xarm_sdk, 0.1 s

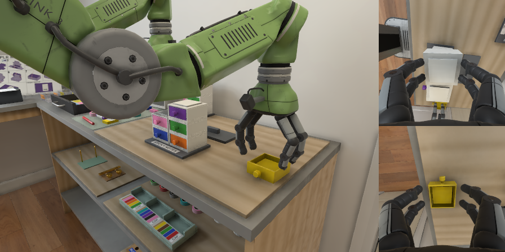R 435 -270 63, 1 0 -100, 5 100 0, 75, tips 18 -45 147, 18 45 147, -18 45 147, -18 -46 147. L 419 49 164, 1 0 -100, 100 10 1, 70, tips 18 44 147, 18 -42 146, -18 -42 147, -18 44 147. Base. Camera 9 -479 275, 66 69 -32, 72 -70 -2
right.set_servo_cartesian([434.6, -269.9, 63.0, 179.9, 0.3, 177.2])
right.set_gripper_position(504)
right.move_thumb(18.4, -45.4, 146.6)
right.move_index(18.4, 45.4, 146.9)
right.move_middle(-18.4, 45.5, 146.8)
right.move_ring(-18.4, -45.9, 146.6)
left.set_servo_cartesian([418.7, 49.3, 164.2, 179.6, 0.0, 95.6])
left.set_gripper_position(474)
left.move_thumb(18.4, 44.4, 146.8)
left.move_index(18.4, -41.9, 146.5)
left.move_middle(-18.4, -42.3, 146.8)
left.move_ring(-18.4, 43.7, 146.8)
base.move(0.0, 0.0, 0.0)

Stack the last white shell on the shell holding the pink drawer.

right.set_servo_cartesian([434.6, -269.8, 63.1, 179.9, 0.3, 177.2])
right.set_gripper_position(508)
right.move_thumb(18.4, -45.6, 146.6)
right.move_index(18.4, 45.9, 146.8)
right.move_middle(-18.4, 46.0, 146.8)
right.move_ring(-18.4, -46.3, 146.6)
left.set_servo_cartesian([414.7, 48.0, 160.7, 179.7, 0.0, 91.1])
left.set_gripper_position(374)
left.move_thumb(18.4, 40.4, 146.8)
left.move_index(18.4, -35.1, 145.8)
left.move_middle(-18.4, -35.0, 146.6)
left.move_ring(-18.4, 34.8, 146.6)
base.move(-0.1, 0.0, 0.0)
